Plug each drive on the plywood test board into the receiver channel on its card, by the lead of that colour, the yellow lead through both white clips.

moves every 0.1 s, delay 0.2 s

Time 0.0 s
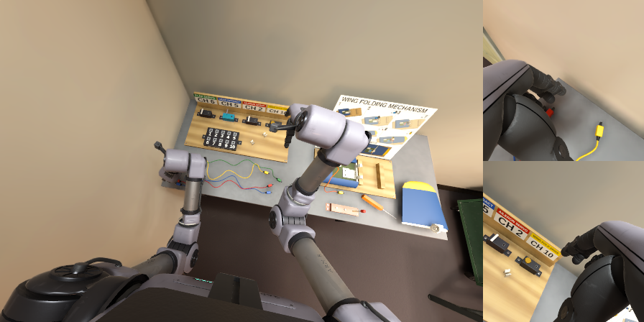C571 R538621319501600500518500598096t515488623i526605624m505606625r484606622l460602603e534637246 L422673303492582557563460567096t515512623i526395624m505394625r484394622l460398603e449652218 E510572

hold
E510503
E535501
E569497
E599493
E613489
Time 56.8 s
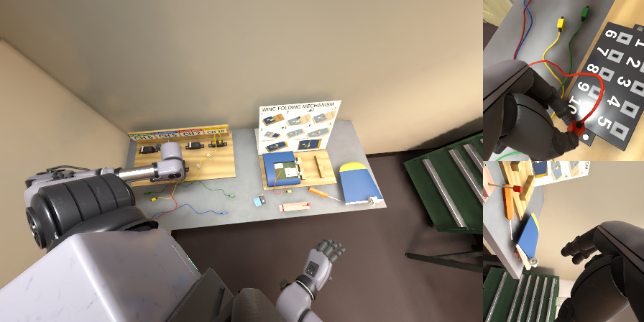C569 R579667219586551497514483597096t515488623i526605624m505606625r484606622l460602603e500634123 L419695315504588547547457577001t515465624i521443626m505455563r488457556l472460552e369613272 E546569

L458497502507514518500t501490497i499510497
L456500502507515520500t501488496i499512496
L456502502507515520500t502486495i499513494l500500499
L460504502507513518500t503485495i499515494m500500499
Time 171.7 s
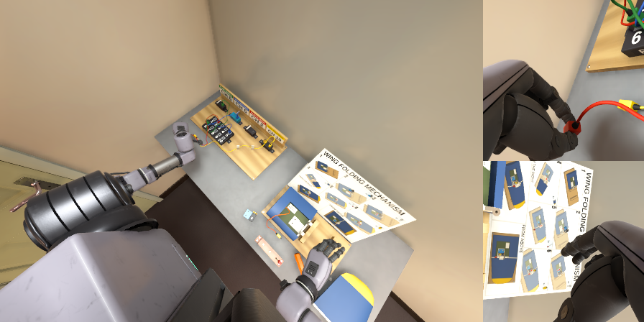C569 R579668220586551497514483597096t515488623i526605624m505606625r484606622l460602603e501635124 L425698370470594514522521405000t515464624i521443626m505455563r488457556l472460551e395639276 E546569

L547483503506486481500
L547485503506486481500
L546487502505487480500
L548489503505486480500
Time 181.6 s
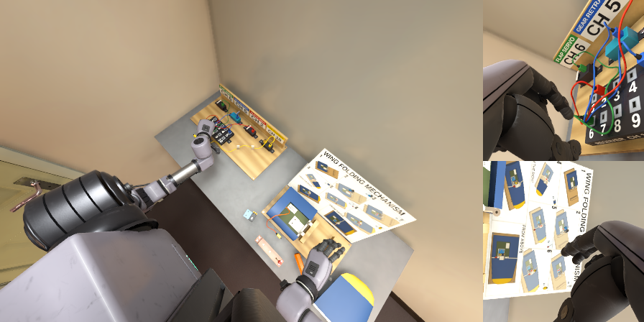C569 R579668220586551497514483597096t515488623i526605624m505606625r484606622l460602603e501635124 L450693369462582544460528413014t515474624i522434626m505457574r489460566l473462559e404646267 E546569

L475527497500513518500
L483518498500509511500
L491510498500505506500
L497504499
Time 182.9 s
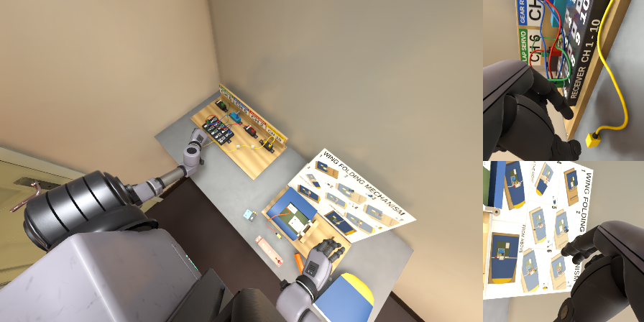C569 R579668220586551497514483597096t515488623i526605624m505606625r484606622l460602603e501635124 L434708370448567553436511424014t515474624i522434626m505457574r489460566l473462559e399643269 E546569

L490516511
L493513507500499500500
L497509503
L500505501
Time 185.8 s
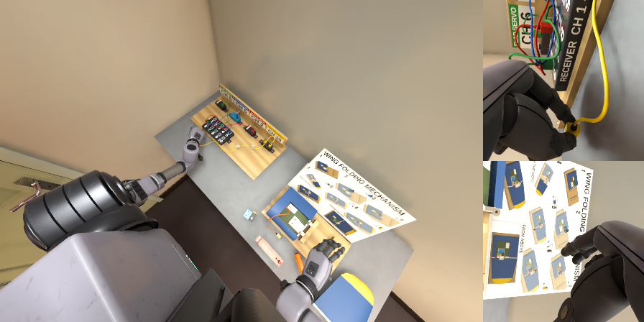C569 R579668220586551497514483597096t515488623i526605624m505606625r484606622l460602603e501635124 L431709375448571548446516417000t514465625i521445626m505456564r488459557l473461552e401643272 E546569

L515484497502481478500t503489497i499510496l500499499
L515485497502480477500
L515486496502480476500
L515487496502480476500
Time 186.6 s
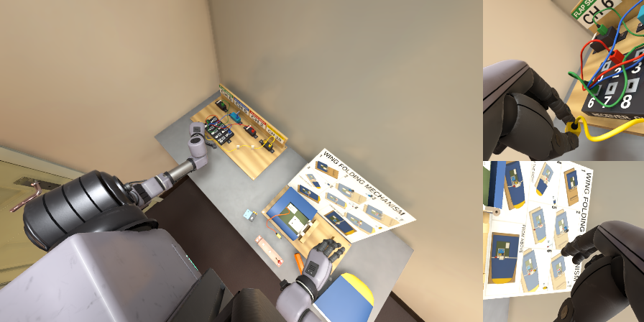C569 R579668220586551497514483597096t515488623i526605624m505606625r484606622l460602603e501635124 L443699372479593532510534406001t515465625i521444626m505455563r488457556l472460551e406646271 E546569

L514492495502480477500
L514494496502480477500
L514496495501480477500
L514498495501480477500
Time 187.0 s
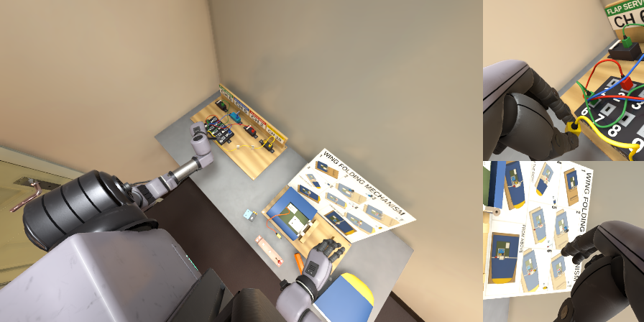C569 R579668220586551497514483597096t515488623i526605624m505606625r484606622l460602603e501635124 L450696370502595531545527415001t515465625i521444626m505455563r488457556l472460551e410648270 E546569

L514501495502480477500
L514503495502481477500
L514504495501481477500
L514504495501481478500
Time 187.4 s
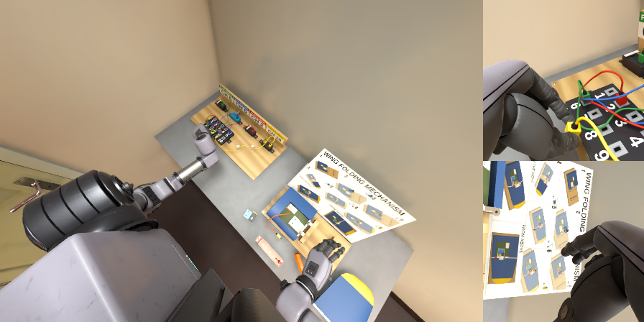C569 R579668220586551497514483597096t515488623i526605624m505606625r484606622l460602603e501635124 L458696368527588538576505435001t515465625i521444626m505455563r488457556l472460551e414649268 E546569

L513504495501482479500
L511503495501486482500
L508502497501490488500
L504501498501494493500
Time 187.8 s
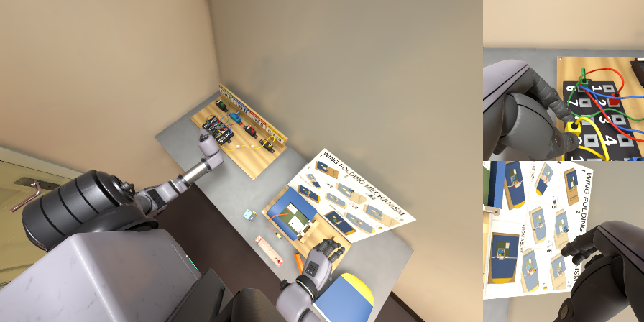C569 R579668220586551497514483597096t515488623i526605624m505606625r484606622l460602603e501635124 L463697366541578548588481455001t515465625i521444626m505455563r488457556l472460551e418651266 E546569

hold
L500500500
hold
hold
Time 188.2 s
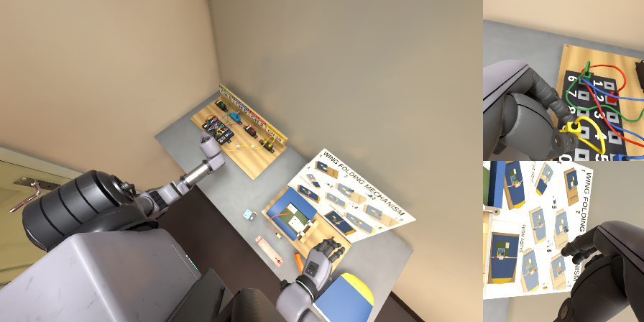C569 R579668220586551497514483597096t515488623i526605624m505606625r484606622l460602603e501635124 L464697365543575551588476460001t515465625i521444626m505455563r488457556l472460551e419651265 E546569

hold
L502503501500502501500
L506505502501505501500t502490497l500500501
L511509504503509502500
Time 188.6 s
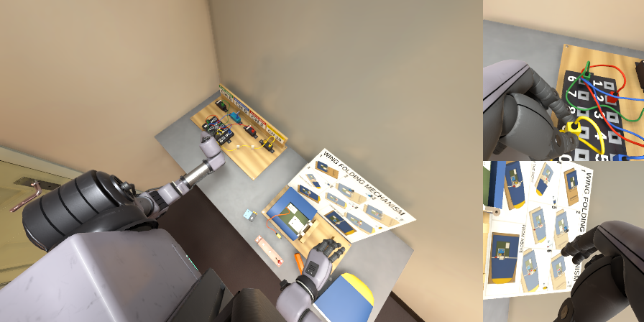C569 R579668220586551497514483597096t515488623i526605624m505606625r484606622l460602603e501635124 L465697366543575550588477459001t515465625i521444626m505455563r488457556l472460551e419651265 E546569

L514513505504512503500
L513515504504511503500
L509514503503508502500t503489497i499511496
L505511502t502490497l500500499
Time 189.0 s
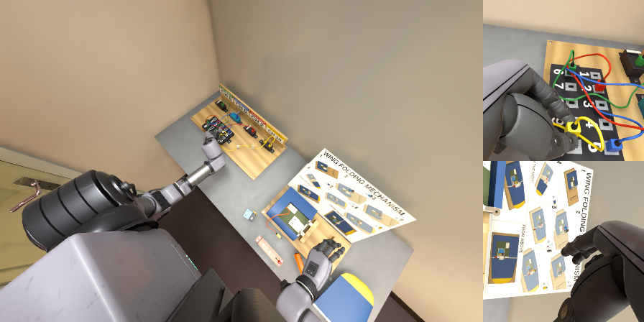C569 R579668220586551497514483597096t515488623i526605624m505606625r484606622l460602603e501635124 L470702367547574547582482446000t514465625i521444626m505455563r488457556l472460552e422652265 E546569

L502507501
L500503500500500500500
Lt503490497
hold
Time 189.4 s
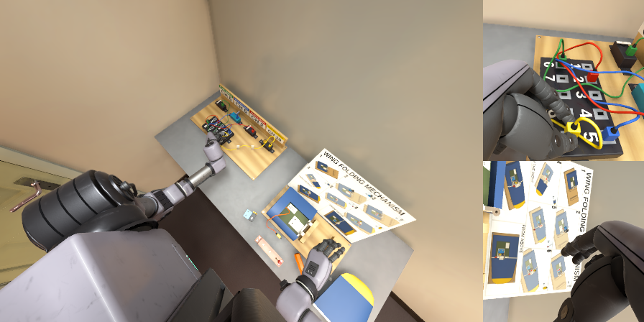C569 R579668220586551497514483597096t515488623i526605624m505606625r484606622l460602603e501635124 L471706368548574546580483443000t514465625i521444626m505455563r488457556l472460551e423652265 E546569

hold
L500502501500498500500
L500503503500495500500
L498502507
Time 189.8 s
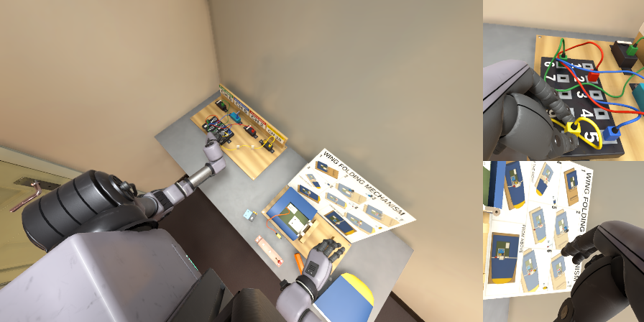C569 R579669220586551497514483597096t515488623i526605624m505606625r484606622l460602603e501635124 L471706368547574547582483445000t514465625i521444626m505455563r488457556l472460551e423652265 E546569

L496500510
L493500511
L495500510
L498500504
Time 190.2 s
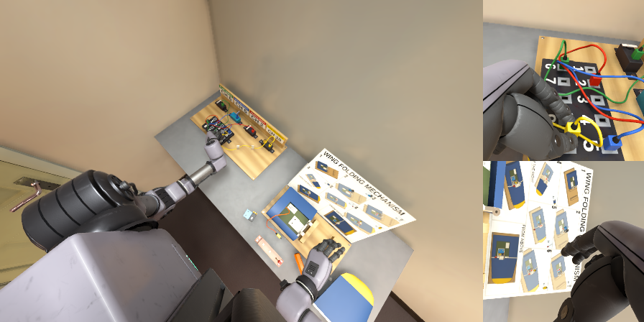C569 R579668220586551497514483597096t515488623i526605624m505606625r484606622l460602603e501635124 L469706371546574549583483447000t514465625i521444626m505455563r488457556l472460551e424652268 E546569

L501500498
L504500492
L505500490
L505499490
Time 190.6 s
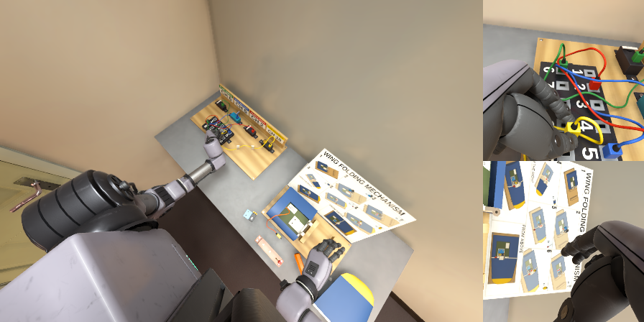C569 R579668220586551497514483597096t515488623i526605624m505606625r484606622l460602603e501635124 L470706371546574548583483447000t514465625i521444626m505455563r488457556l472460551e424652268 E546569

L504499492
L503500495
hold
hold
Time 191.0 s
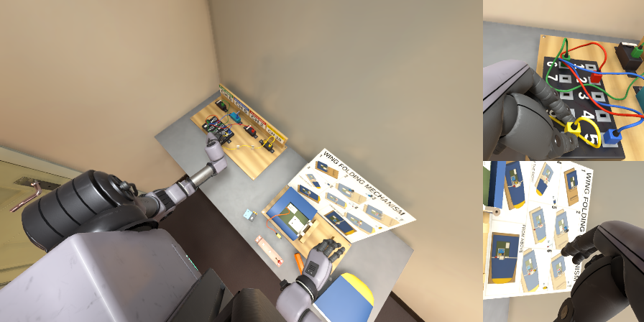C569 R579668220586551497514483597096t515488623i526605624m505606625r484606622l460602603e501635124 L471706368546574549583483447000t514465625i521444626m505455563r488457556l472460551e425652265 E546569

hold
L500494500
L499487500
L498478499
L497471498
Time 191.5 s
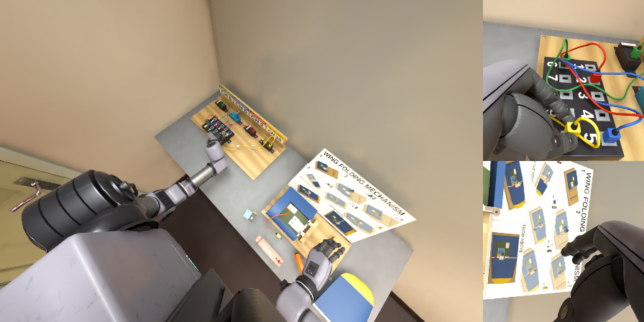C569 R579668220586551497514483597096t515488623i526605624m505606625r484606622l460602603e501635124 L471703368546574549583483447000t514465625i521444626m505455563r488457556l472460551e424652265 E546569

L498468492
L500468486500500499500
L503476477t504489497
L506484472t504487496i499513495
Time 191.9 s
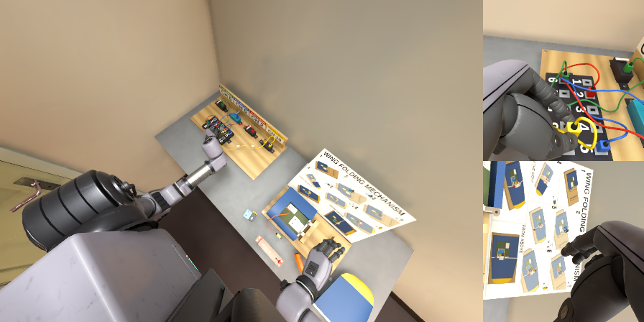C569 R579668220586551497514483597096t515488623i526605624m505606625r484606622l460602603e501635124 L471690364547574548583483447000t514465625i521444626m505455563r488457556l472460551e420652263 E546569

L507493475t504485495i499515494
L506498483t504484495i499516494m500500499
L503500491t504486495i499515494
Lt503490497i499510496
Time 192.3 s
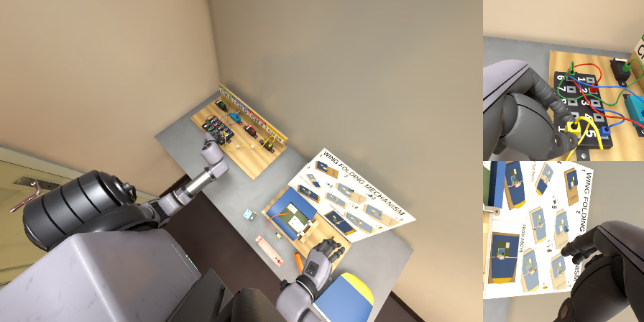C569 R579668220586551497514483597096t515488623i526605624m505606625r484606622l460602603e501635124 L473687355547574549583483447000t514465624i521444626m505455563r488457556l472460551e422652254 E546569

hold
Lm500500501
L500500501
L502501505
L505503511
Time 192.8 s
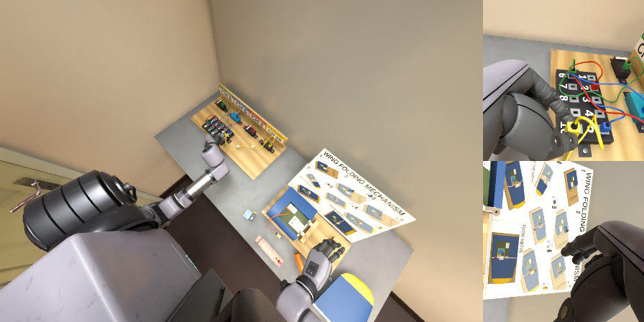C569 R579668220586551497514483597096t515488623i526605624m505606625r484606622l460602603e501635124 L473687354547574548583483447000t514465624i521444626m505455563r488457556l472460551e422652253 E546569

L509505519500501501500
L510508524499501501500
L506511525
L500514522t504489497i499511496
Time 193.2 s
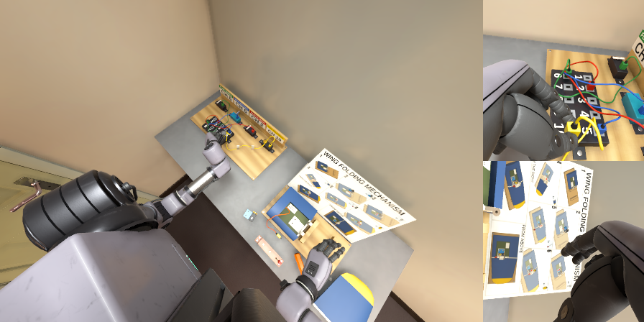C569 R579668220586551497514483597096t515488623i526605624m505606625r484606622l460602603e501635124 L476689361547574548582483446000t514465624i521444626m505455564r488457556l472460551e426653259 E546569

L492518515t504490497
L487519509t504488497i499512496
L486520504t503490497i499511496
L490519500
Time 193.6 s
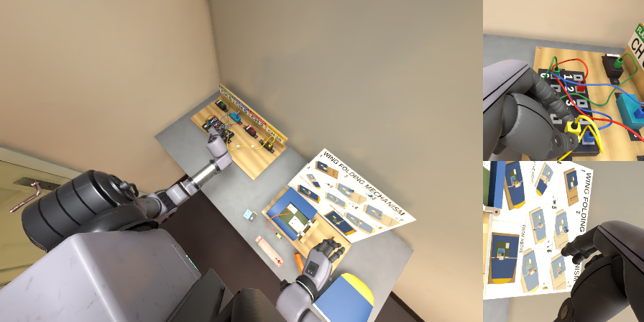C569 R579668220586551497514483597096t515488623i526605624m505606625r484606622l460602603e501635124 L475695368547575547582483446000t515465624i521444626m505455564r488457556l472460551e425652265 E546569

L494518499i499511496
L497516498
L499511499
L501507500
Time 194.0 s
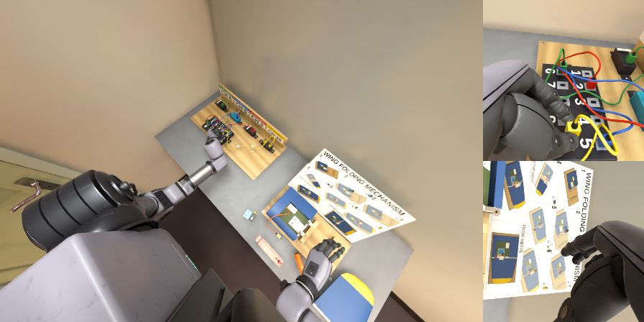C569 R579668220586551497514483597096t515488623i526605624m505606625r484606622l460602603e501635124 L471703368547575548582483446001t515465625i521444626m505455564r488457556l472460551e424652265 E546569

hold
hold
L500500500
hold
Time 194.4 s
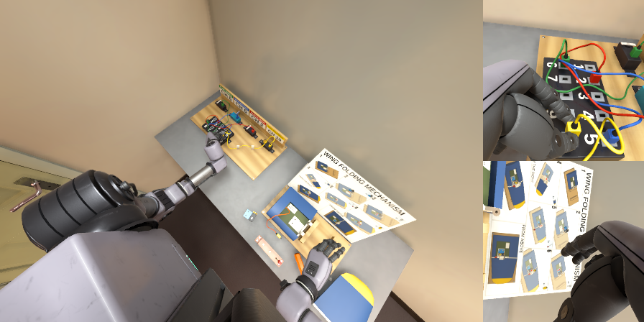C569 R579668220586551497514483597096t515488623i526605624m505606625r484606622l460602603e501635124 L471705368547575547582483446001t515465625i521444626m505455564r488457556l472460551e424652266 E546569

L500501500
L500502500501501502500
L501504499503503504500
L501506499503503504500
L500506499
L500505499501500501500
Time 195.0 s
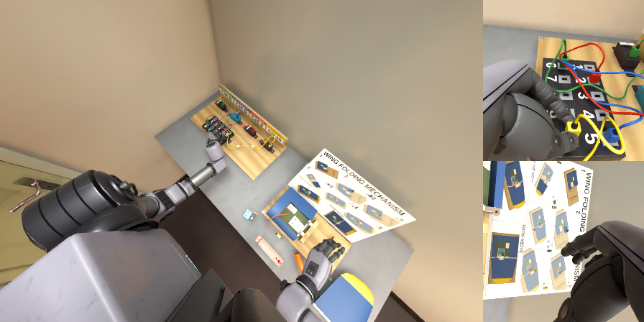C569 R579668220586551497514483597096t515488623i526605624m505606625r484606622l460602603e501635124 L471707368545575548581488443001t515465625i521444626m505455564r488457556l472460551e425652265 E546569

L500506499t501488497i499512496
L500507498t501486496i499514495
L500508498500500501500t501485495i499515494m500500499
L500508498t502483494i498517493
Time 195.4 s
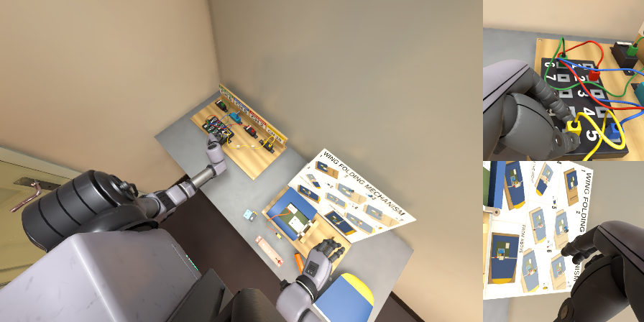C569 R579669220586551497514483597096t515488623i526605624m505606625r484606622l460602603e501635124 L471708368544575549581489443000t516465625i521444626m505455564r488457556l472460551e426653265 E546569

L500509498500500501500t502482493i498518492
L499511498t502481493i498519491
L499512497500499501500i498520491
L499512498
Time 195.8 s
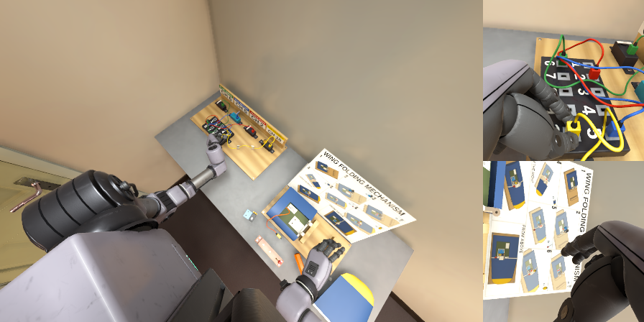C569 R579669220586551497514482597096t515488623i526605624m505606625r484606622l460602603e501635124 L471709368544574550581490442000t516465624i521444626m505455563r488457556l472460551e426653264 E546569

hold
L499512498
hold
hold
